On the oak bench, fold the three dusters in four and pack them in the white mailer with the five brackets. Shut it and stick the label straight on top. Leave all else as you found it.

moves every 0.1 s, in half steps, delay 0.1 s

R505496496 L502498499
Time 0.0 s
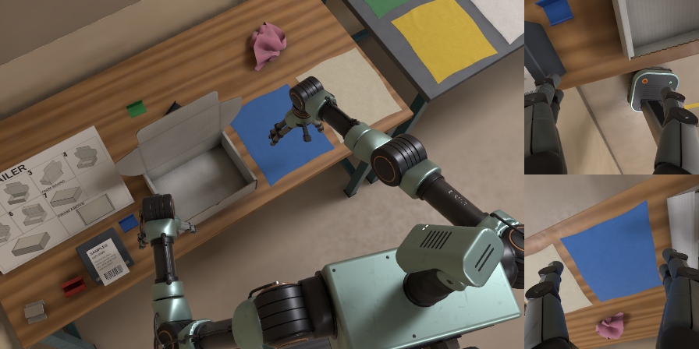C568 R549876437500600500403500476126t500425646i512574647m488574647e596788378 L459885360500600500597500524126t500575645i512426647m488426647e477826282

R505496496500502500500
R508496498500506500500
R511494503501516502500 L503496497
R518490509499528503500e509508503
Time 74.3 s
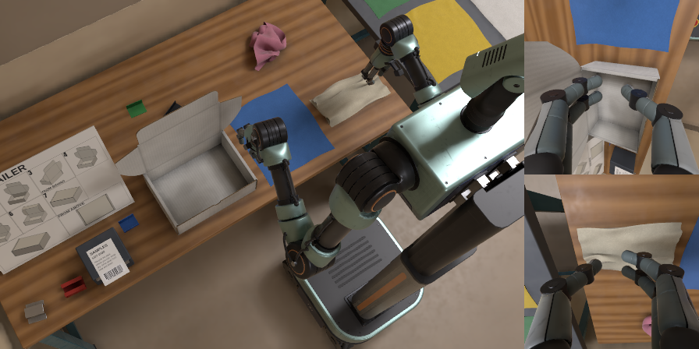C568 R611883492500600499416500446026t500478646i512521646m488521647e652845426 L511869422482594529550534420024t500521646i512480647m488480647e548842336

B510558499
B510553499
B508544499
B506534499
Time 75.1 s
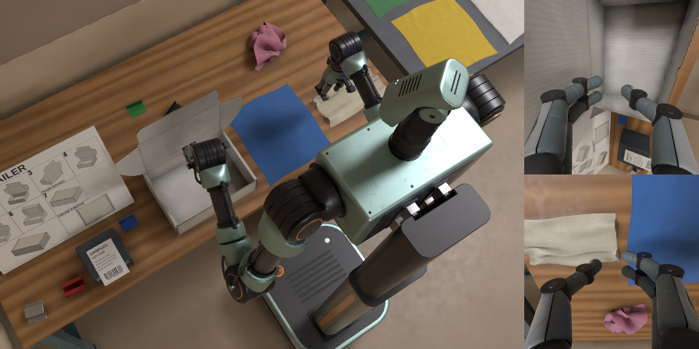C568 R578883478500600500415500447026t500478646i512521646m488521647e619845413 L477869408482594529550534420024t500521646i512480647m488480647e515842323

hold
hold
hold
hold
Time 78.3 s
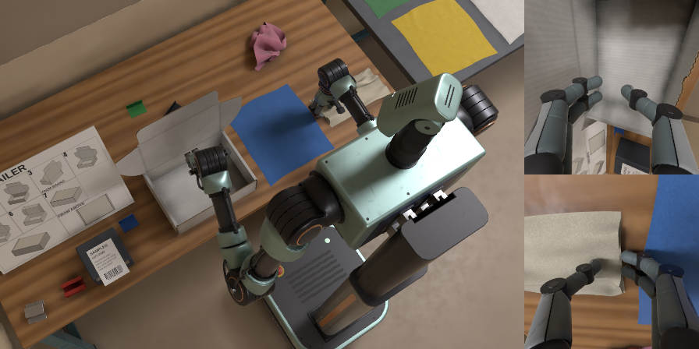C568 R578913478506600504416507446025t500478646i512520646m488520646e618857409 L478881409482594529549534420024t500521646i512480647m488480647e515854322

Ri500501501
Rm500501501 L502498499
Rt500505500i500498501m500497501
Rt500506500i500496501m500496501
Rt500506499m500495500
Rt500506500i500495500m500494500
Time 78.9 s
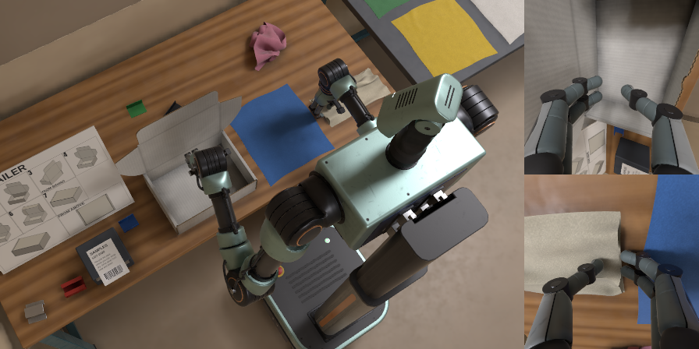C568 R578913478505600504416507446021t500482646i512519647m488519647e618857409 L478881409482594529550534420024t500521646i512480647m488480647e515854322

Rt500506500i500495500m500494500
Rt500505500i500495500m500495500
Rt500506500i500495500m500495500
R504504499t500506500i500495500m500494500
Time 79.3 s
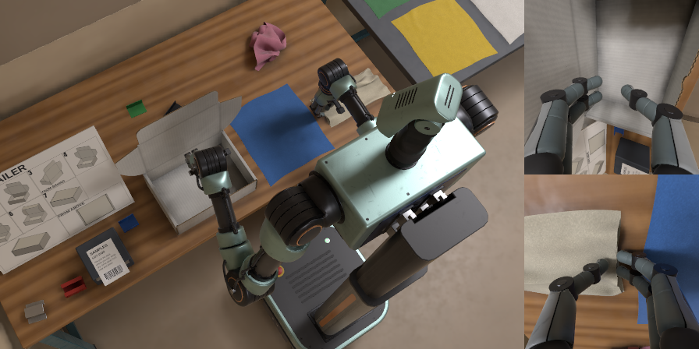C568 R578913478505600504416507446009t500488646i512514647m488513647e618857409 L478881409482594529550534420024t500521646i512480647m488480647e515854322

Rt500506500i500495500m500494500
Rt500501499i500494500m500493499
Ri500493500m500492499
Ri500493499m500492499
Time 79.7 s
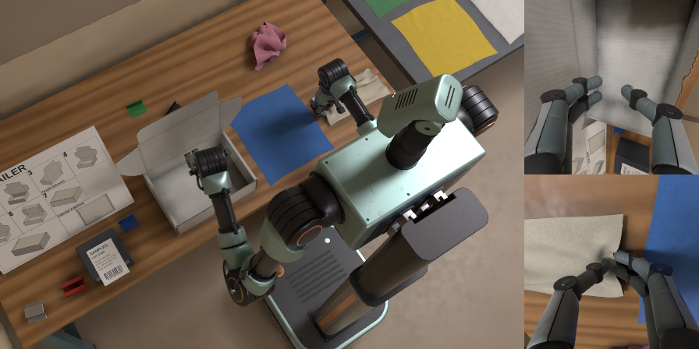C568 R578913479506600504416507447004t500490647i512511648m488510648e618857409 L478881409482594529549534420024t500521646i512480647m488480647e515854322

R506504498i500493499m500492499
Ri500493499m500493499
Ri500493499
Rt500507497i500495497m500494497
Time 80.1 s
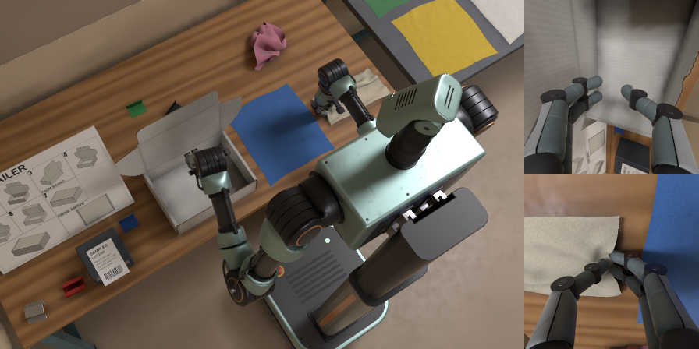C568 R578913478505600504416507446000t500488646i512506648m488505648e618857409 L478881409482594529550534420024t500521646i512480647m488480647e515854322

Rt500513495i500492496m500491495
Rt500517493i500489494m500488494
hold
hold
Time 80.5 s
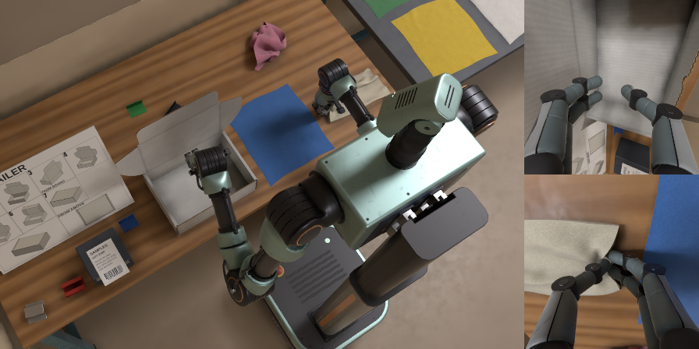C568 R578913479506600504416507447000t500491645i512504647m488501646e618857409 L478881409482594529550534420024t500521646i512480647m488480647e515854322

R501504497
Rt500512494
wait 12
R503502497494500506500
R504498499490500514500
R506488498491498511500
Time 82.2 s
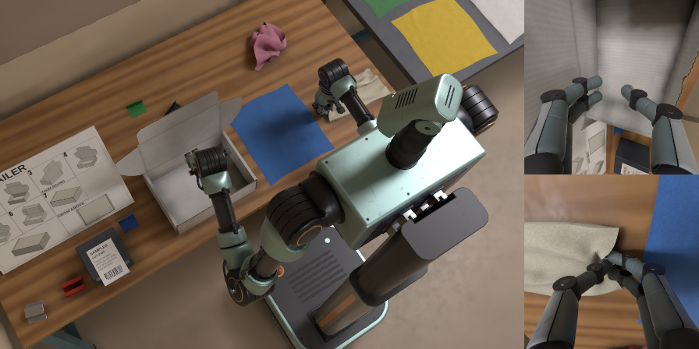C568 R578913479504600503416505446000t500492645i512503646m488500646e618857410 L478881409482594529550534420024t500521646i512480647m488480647e515854322

R506480498
R504476501
R503474501
R502480499
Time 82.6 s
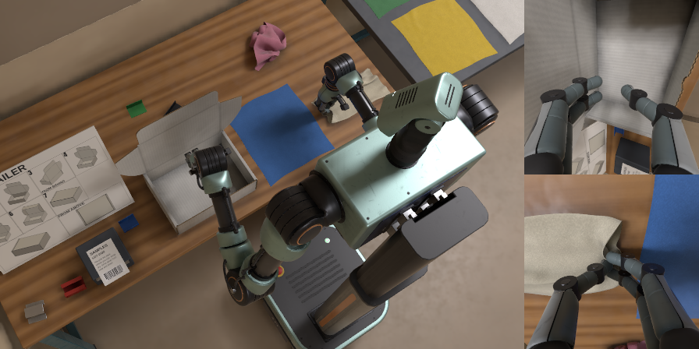C568 R579910479499600499416499446000t500493645i512501645m488499645e621857412 L478880409482594529549534420024t500521646i512480647m488480647e515854322

R502486499
R502494499499500498500
hold
hold
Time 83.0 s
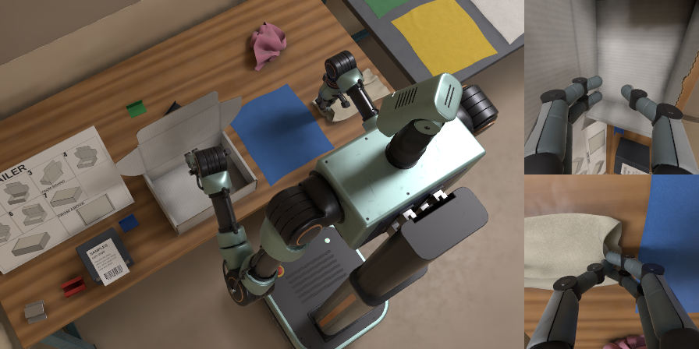C568 R579907479500600499416499446000t500493645i512501645m488498645e621857412 L478881409482594529549534420024t500521646i512480647m488480647e515854322

hold
R502500499
R499504498
R497508497
R497510497
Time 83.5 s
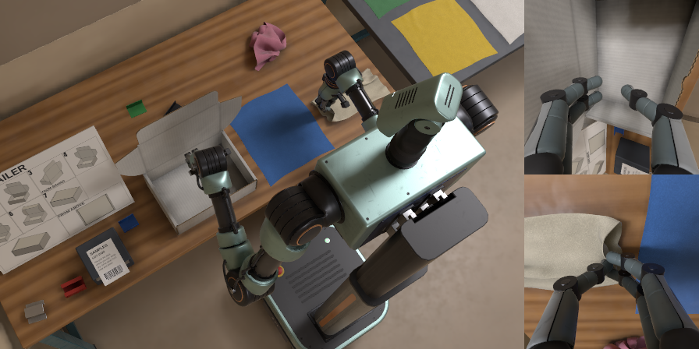C568 R579908479500600499416500446000t500493645i512501645m488498645e620857412 L478881409482594529549534420024t500521646i512480647m488480647e515854322

R495512497503502501500
R494512496
R496510495
R499506496
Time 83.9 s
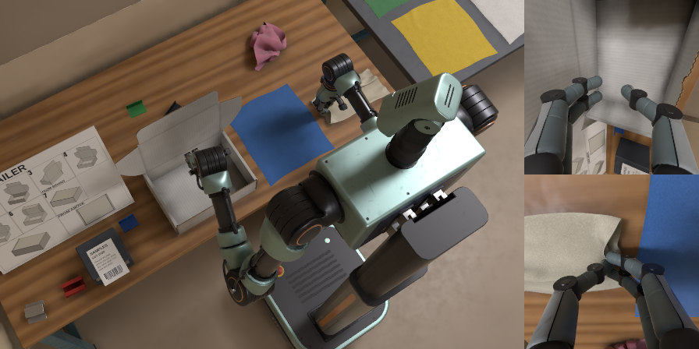C568 R577910478500600500416500446000t500493645i512501645m488498645e620857411 L478881409482594529550534420024t500521646i512480647m488480647e515854322

hold
R502500499
hold
hold
R499498498i500493497
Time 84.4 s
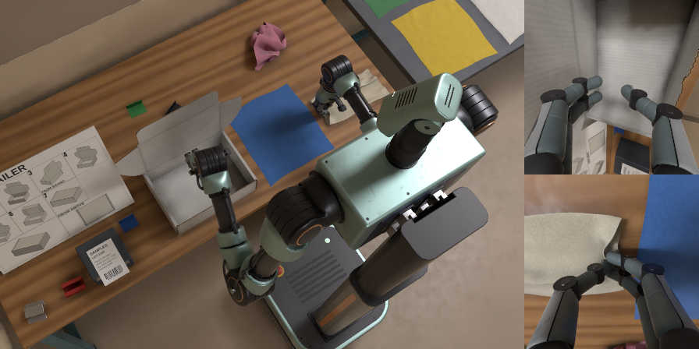C568 R577912478500600500416500446000t500493645i512501645m488498645e620857411 L478881409482594529550534420024t500521646i512480647m488480647e515854322

R499498496t500505497i500499499m500501499
R496498495t500493500i500511501m500514501
R496496495t500485501i500519501m500521501
R496494495t500483501i500520501m500517501
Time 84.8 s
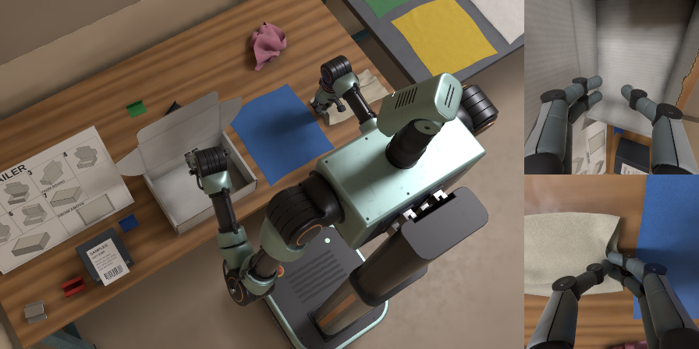C568 R576911477500600500416500446005t500488645i512510646m488508646e619857410 L478881409482594529550534420024t500521646i512480647m488480647e515854322

R499492498m500514501
R502490499t500495500i500506500
R503488501t500499500
R504486501
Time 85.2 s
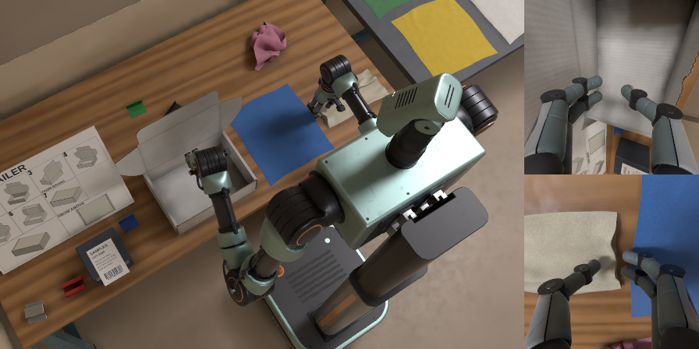C568 R576910477500600500416500446029t500476645i512522646m488521647e618857410 L478881409482594529550534420024t500521646i512480647m488480647e515854322

R504486501
R504488501500498500500
R507490502
R508494504
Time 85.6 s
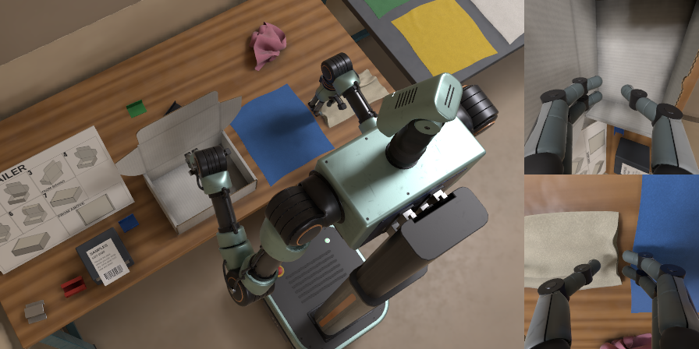C568 R576907478500600500416500446029t500477645i512522646m488522647e618857410 L478881409482594529550534420024t500521646i512480647m488480647e515854322

R508496504
R508498504
R508498504
R507498502
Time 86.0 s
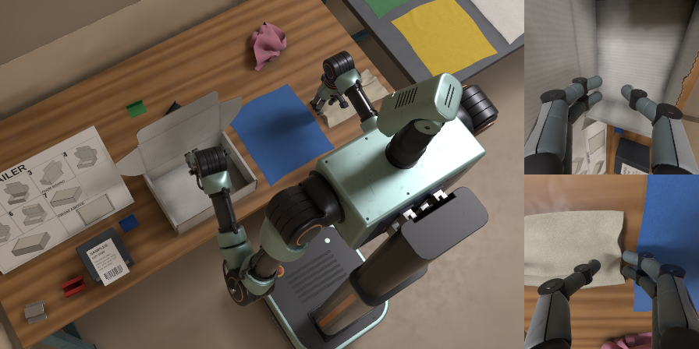C568 R578907479500600500416500446029t500477645i512522646m488522647e620857411 L478881409482594529550534420024t500521646i512480647m488480647e515854322

hold
R504498499
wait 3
R502502499
R502506499
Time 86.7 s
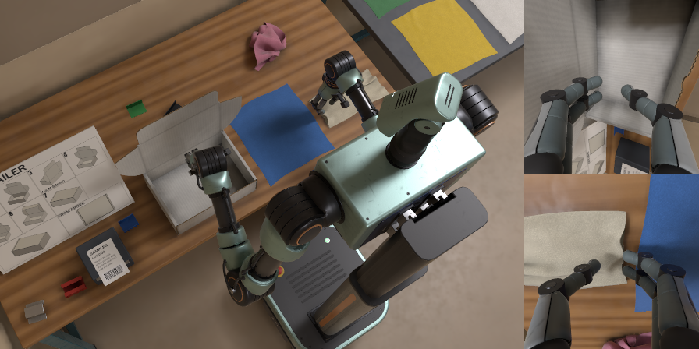C568 R578907479500600500416500446029t500477645i512522646m488522647e620857412 L478881409482594529550534420024t500521646i512480647m488480647e515854322

R499514498
R499520498500502500500
R499524498
R501522497
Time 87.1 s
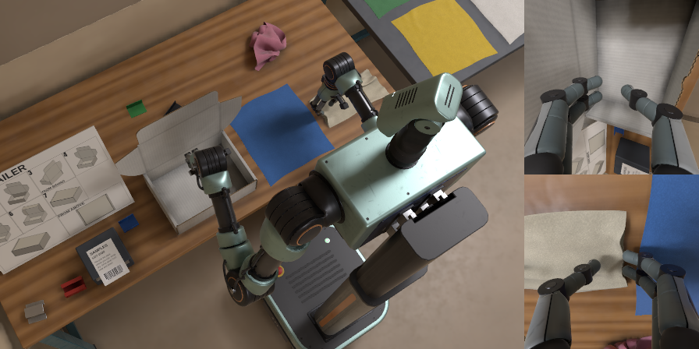C568 R578910479500600500416500446029t500477645i512522646m488522647e620857412 L478881409482594529550534420024t500521646i512480647m488480647e515854322

R501516497
R502508499
R500504500
hold
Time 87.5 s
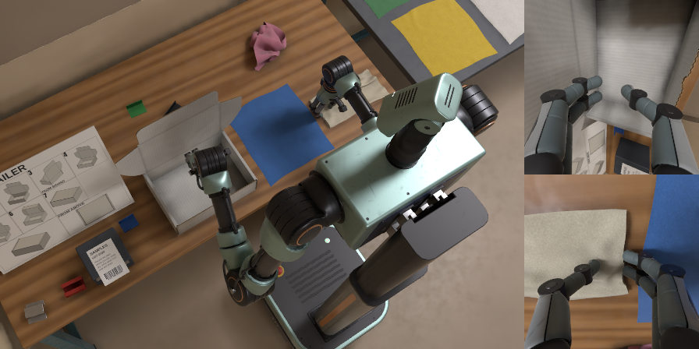C568 R578913479500600500416500446029t500477645i512522646m488522647e621857412 L478881409482594529550534420024t500521646i512480647m488480647e515854322

R499502498500500500500
hold
Rt500500501
Rt500503501i500496500m500495500
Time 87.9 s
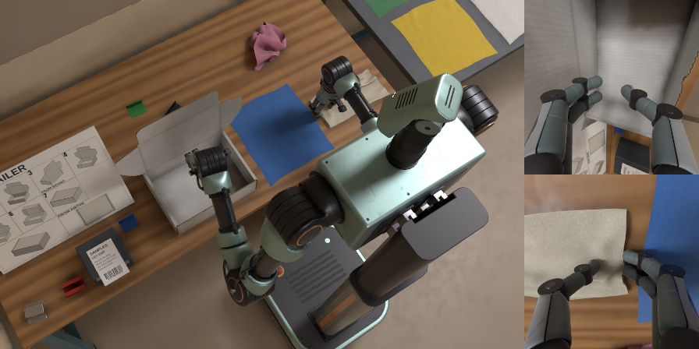C568 R578913479501600500416501447028t500477645i512522646m488522647e620857411 L478881409482594529550534420024t500521646i512480647m488480647e515854322

R501504497500500500500t500504500
R501506497t500505500i500495500m500495500
R501506497500500500500t500505500i500495500m500494500
Rt500500501i500495500m500494500
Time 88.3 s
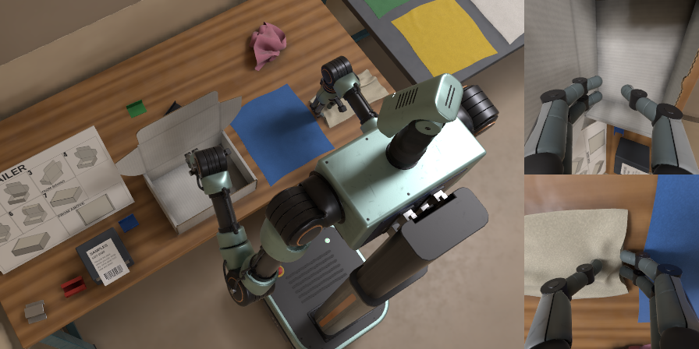C568 R578913479501600501415502447021t500480646i512518647m488517647e620857411 L478881409482594529549534420024t500521646i512480647m488480647e515854322

Rt500499500i500495500m500494500
Ri500495500m500494500
Ri500495500m500494500
R501504497i500495500m500494500
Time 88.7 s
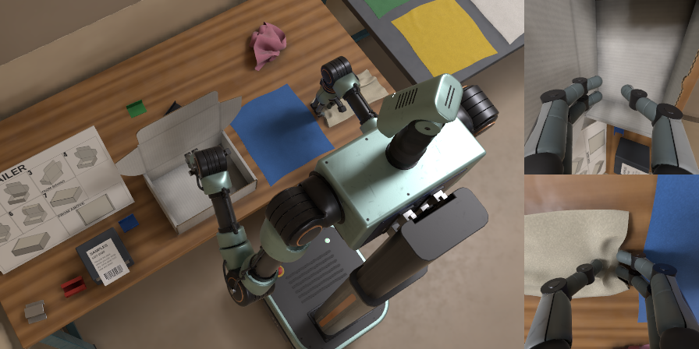C568 R578913479501600501415502447017t500479645i512514647m488512647e620857411 L478881409482594529550534420024t500521646i512480647m488480647e515854322

Ri500494500m500494500
Ri500494500m500494499
Ri500494499m500493499
Ri500494499m500494499
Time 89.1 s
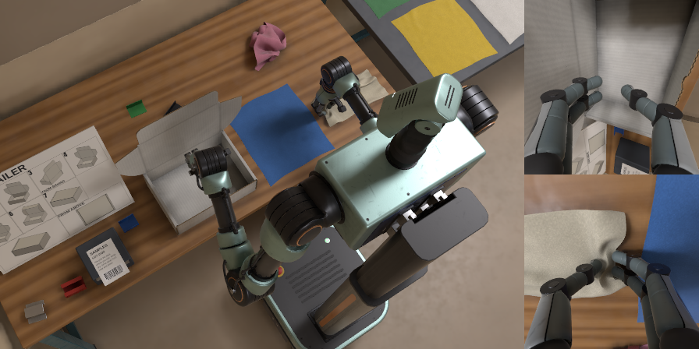C568 R578913479501600501415502447011t500479645i512508647m488506647e620857411 L478881409482594529550534420024t500521646i512480647m488480647e515854322

Ri500494500m500495500
R501506497i500495500
Rt500501500i500499500m500499500
Rt500508498i500495497m500494497
Rt500514495i500491495m500490494
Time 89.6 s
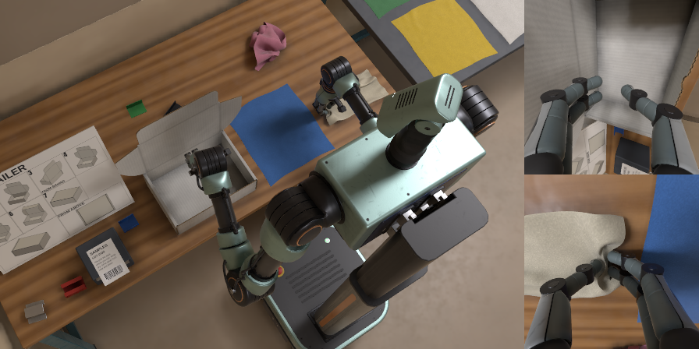C568 R578913479501600501415502447006t500479645i512503647m488501647e620857411 L478881409482594529550534420024t500521646i512480647m488480647e515854322

Rt500517494i500489494m500488494
hold
hold
Rm500489494
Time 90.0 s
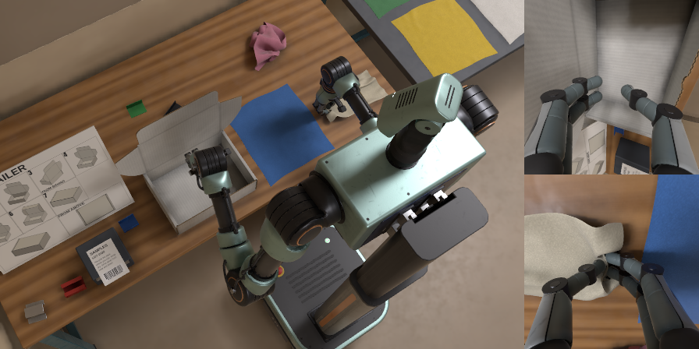C568 R578914479501600501415502447000t500483644i512501645m488500646e620857411 L478881409482594529550534420024t500521646i512480647m488480647e515854322

hold
hold
R503498497497500503500
R506494498
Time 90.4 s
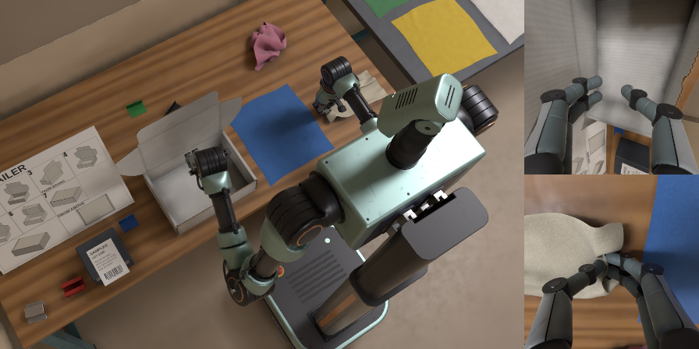C568 R578913479501600501415502447000t500483644i512501645m488500646e620857411 L478881409482594529549534420024t500521646i512480647m488480647e515854322

R508484499
R509472501500498500500m500488494
R512464504
R515462508498498501500
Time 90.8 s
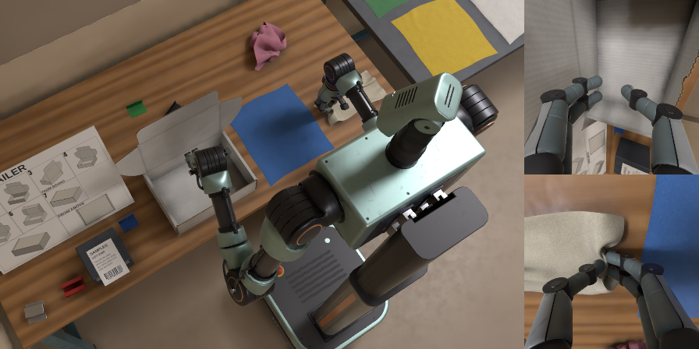C568 R579909479500600500416500446000t500483644i512501645m488500646e622857412 L478881409482594529550534420024t500521646i512480647m488480647e515854322

R520460508497500503500
R520462510497500505500
R523464513497500505500
R526466515497500503500
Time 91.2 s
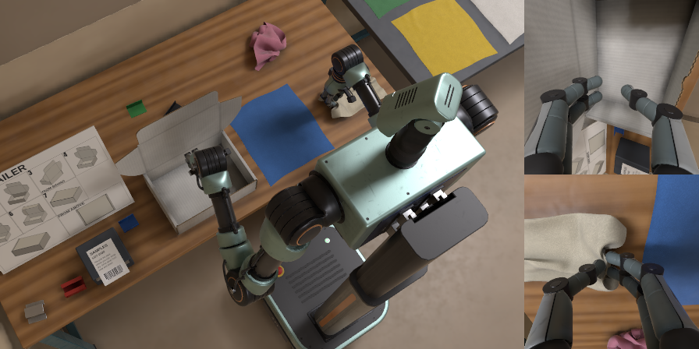C568 R584901482498600499416497446000t500483644i512501645m488500646e626858416 L478881409482594529550534420024t500521646i512480647m488480647e515854322

R528468514496500506500
R528470514496500506500
R528472516494500508500
R530474515493500511500
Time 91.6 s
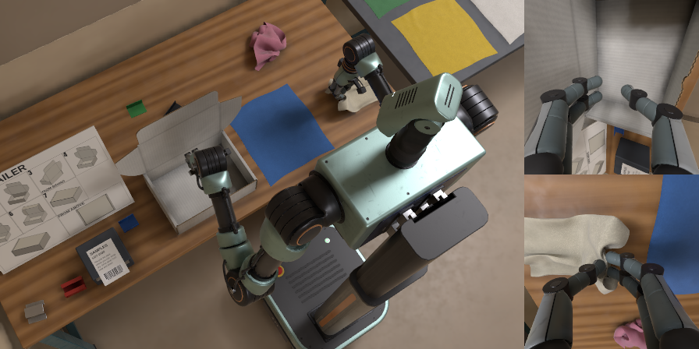C568 R588895484494600496416493446000t500483644i512501645m488500646e633857421 L478881409482594529550534420024t500521646i512480647m488480647e515854322

R532476519493500511500
R533478518493500511500
R531482517493500511500
R528484514494500508500
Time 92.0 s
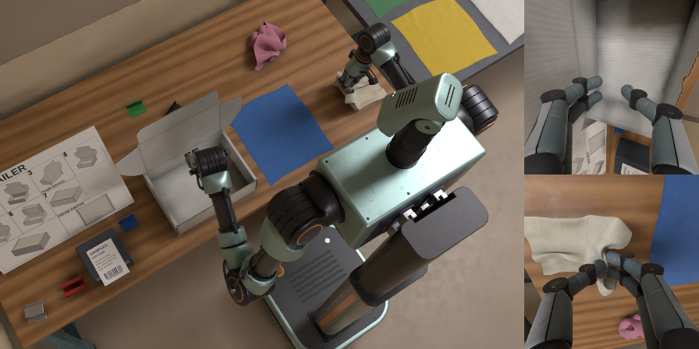C568 R595891488487599491417484446000t500484644i512501645m488500646e645854430 L478881409482594529549534420024t500521646i512480647m488480647e515854322

R521488512496500506500
R513492506497500505500
hold
hold
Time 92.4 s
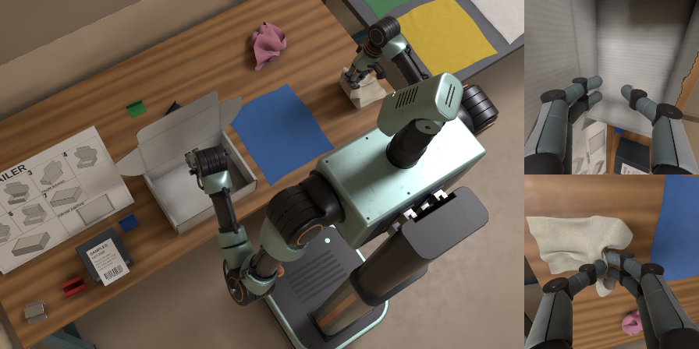C568 R598889491482598488418479447000t500484644i512501645m488500646e653851435 L478881409482594529549534420024t500521646i512480647m488480647e515854322

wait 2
R502498499
R502490499e499492503 L502490499e499494503
R502478499e499480503 L501478497e499480503
R501462497e498466501 L499464498e499466503
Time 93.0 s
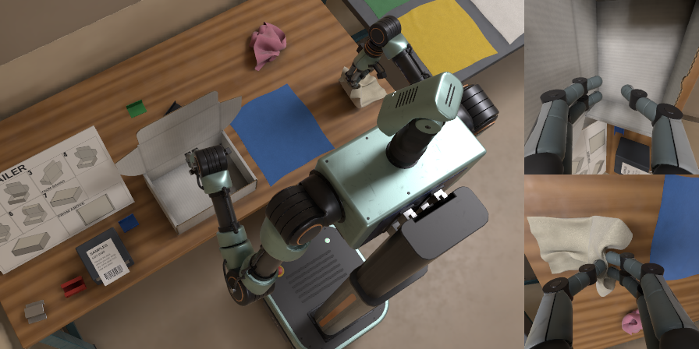C568 R598888491482598488418479447000t500484644i512501645m488500646e653851435 L478879409482594529550534420024t500521646i512480647m488480647e515853322

R501450497e499458503 L499452498e497458503
R501444497e499456504 L501444497e495456504
R499450498e499456503 L501448497e497456503
R499454498e498458501 L501454497e499458503
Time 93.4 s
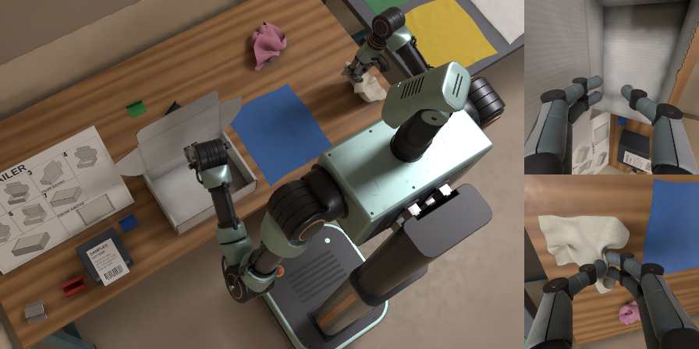C568 R598877491482598489418479447000t500484644i512501645m488500646e654842435 L478869409482594529550534420024t500521646i512480647m488480647e514845323

R501456497e498458501 L500456500e499458503
R502456499e498458501 L500458500e501458502
R501456497e498458501 L501456497e501458502
R501460497e498458501 L501460497e502458499
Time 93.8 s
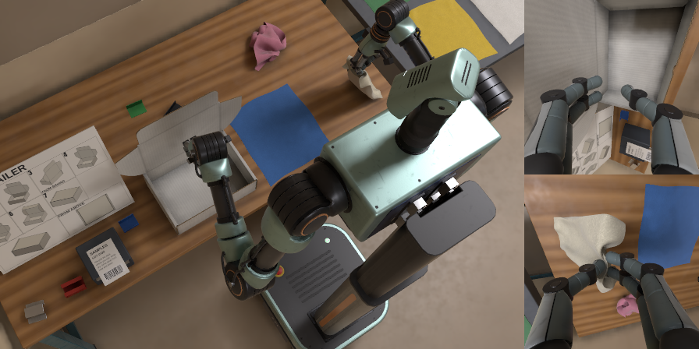C568 R598867491482598488418479447000t500484644i512501645m488500646e654831435 L478859409482594529550534420024t500521646i512480647m488480647e514834323

R501456497e498458501 L501456497e500458500
R501456497e498456501 L501456497e501458502
R499462498e497460499 L501462497e504460501
R499474498e496464495 L501474497e508464499
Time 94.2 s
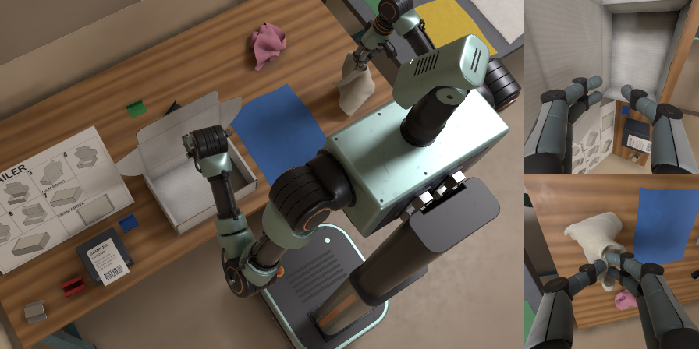C568 R598860491482598488418479447000t500484644i512501645m488500646e654824435 L478851409482594529549534420024t500521646i512480647m488480647e514827323

hold
hold
hold
R502496499
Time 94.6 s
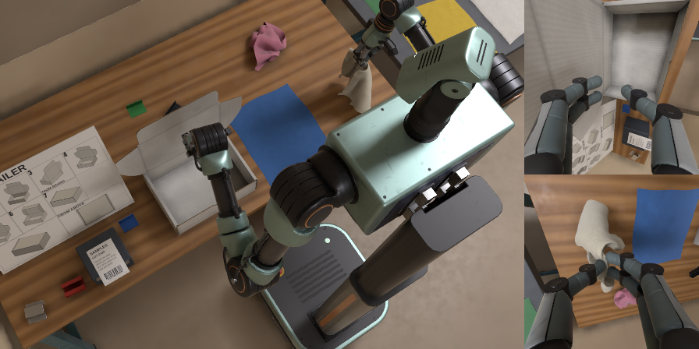C568 R598858490482598488418479447000t500484644i512501645m488500646e653820435 L478849409482594529550534420024t500521646i512480647m488480647e515823322

hold
hold
R496498495501500497500
R491498492503500497500
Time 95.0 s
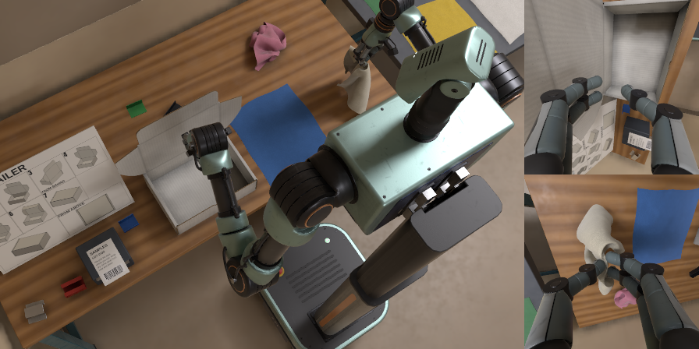C568 R598858490483598489418480447000t500484644i512501645m488500646e653820434 L478849409482594529549534420024t500521646i512480647m488480647e515823322

R479500486504500494500
R470502480507500489500 L499498498
R460502475510500486500
R457502472511500484500
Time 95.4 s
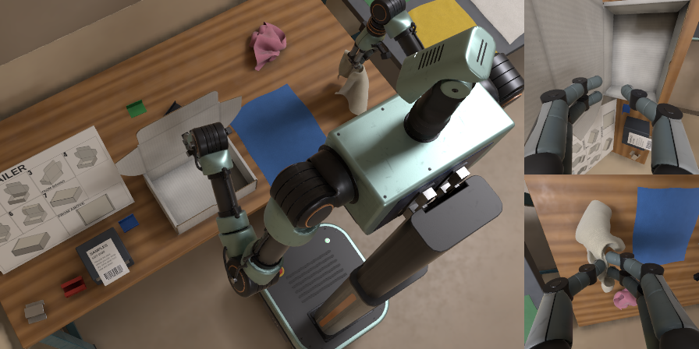C568 R593858488488599492417486446000t500483644i512501645m488500646e646823431 L478849409482594529549534420024t500521646i512480647m488480647e515823322

R460502473510502484500
R467500477508502487500
R478500484506500492500
R488500489504500494500
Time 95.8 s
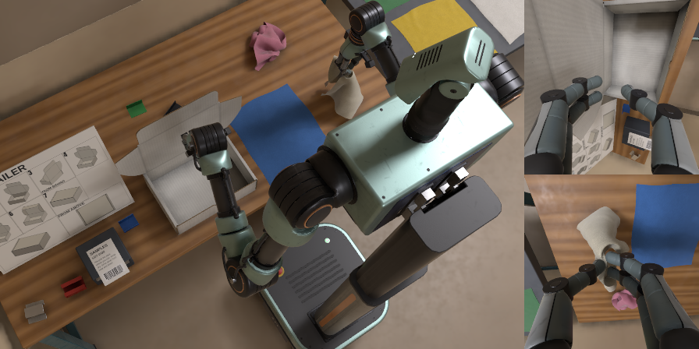C568 R585859483498600499416498446000t500483644i512500645m488500646e628826421 L478849409482594529550534420024t500521646i512480647m488480647e515823322

R496500495
hold
hold
hold
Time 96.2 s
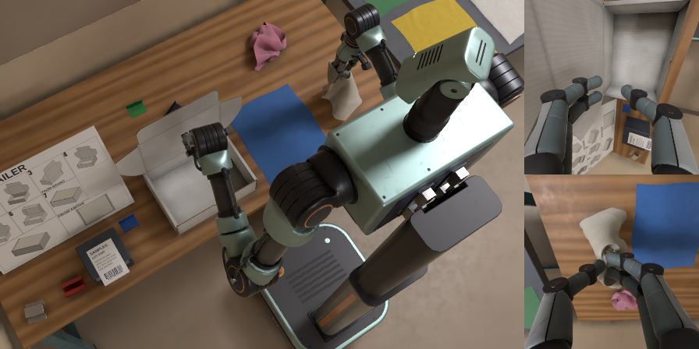C568 R584859483500600500416500446000t500483644i512500645m488500646e624826418 L478849409482594529549534420024t500521646i512480647m488480647e515823322

hold
R501498497
hold
hold
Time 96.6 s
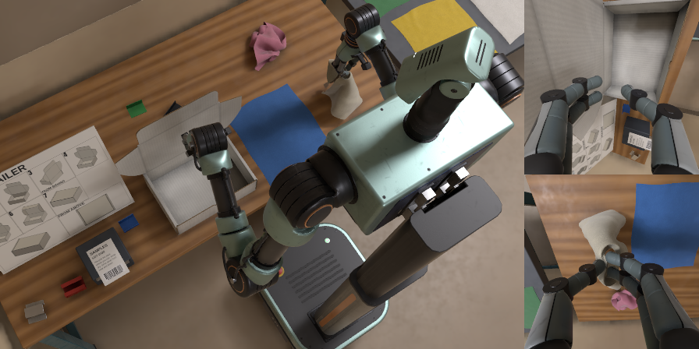C568 R584859482500600500416500446000t500483644i512500645m488500646e624826418 L478849409482594529550534420024t500521646i512480647m488480647e515823322

hold
hold
hold
hold
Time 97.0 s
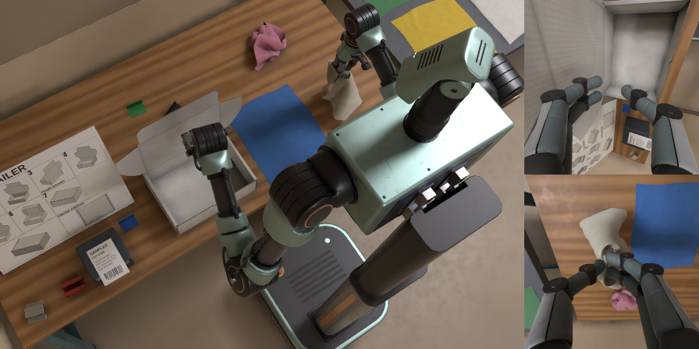C568 R584859482500600500416500446000t500483644i512500645m488500646e624826418 L478849409482594529550534420024t500521646i512480647m488480647e515823322

hold
hold
hold
hold
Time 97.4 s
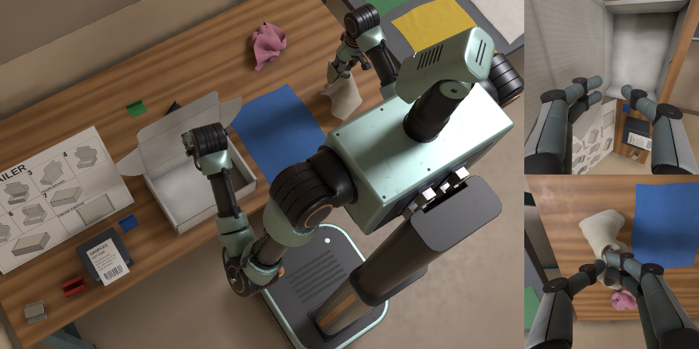C568 R584859482500600500416500446000t500483644i512500645m488500646e624826418 L478849409482594529550534420024t500521646i512480647m488480647e515823322

hold
hold
hold
hold
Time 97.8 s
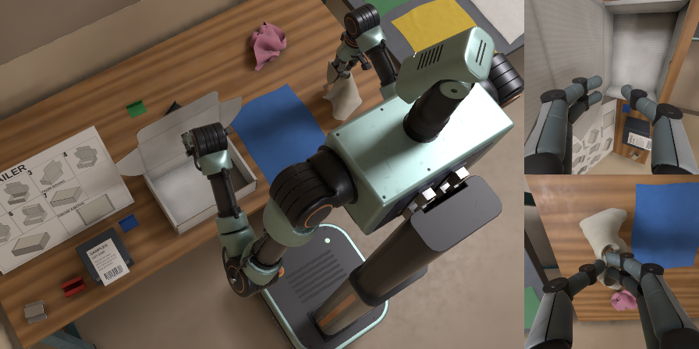C568 R584859482500600500416500446000t500483644i512500645m488500646e624826418 L478849409482594529550534420024t500521646i512480647m488480647e515823322

hold
hold
hold
hold
